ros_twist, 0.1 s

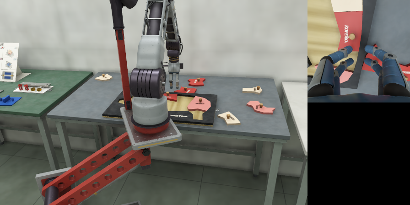R 518 423 81, -1 -1 -100, 35 94 -1, 29, tips 18 -22 146, 18 22 146, -18 22 147, -18 -22 147. Base. Camera 50 -1024 739, 20 87 -45, 97 -25 -6

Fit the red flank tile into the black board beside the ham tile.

twist: {linear: {x: 0.168, y: 0.080, z: 0.003}, angular: {x: 0.01, y: -0.02, z: 1.73}}
gripper: {position: 0.028}
thumb: {thumb_x: 0.000, thumb_y: 0.000, thumb_z: 0.000}
index: {index_x: 0.000, index_y: 0.000, index_z: 0.000}
middle: {middle_x: 0.000, middle_y: 0.000, middle_z: 0.000}
ring: {ring_x: 0.000, ring_y: 0.000, ring_z: 0.000}
cmd_vel: {linear: {x: 0.000, y: 0.000}, angular: {z: 0.00}}
